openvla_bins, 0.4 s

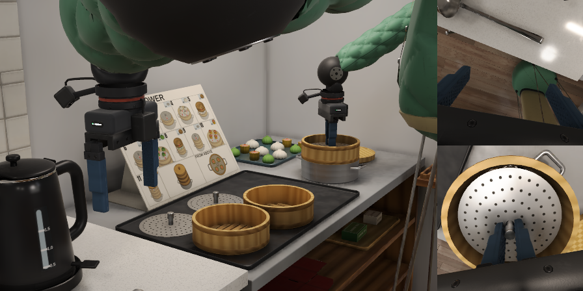R 333 -11 1745, 2 97 25, -16 -24 96, 15. L -130 63 836, 2 97 24, 45 -22 86, 110. Base. Camera 529, -1 -97 -25

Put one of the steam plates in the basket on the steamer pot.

128 143 132 128 128 128 0 128 128 128 128 128 128 255 128 128 128
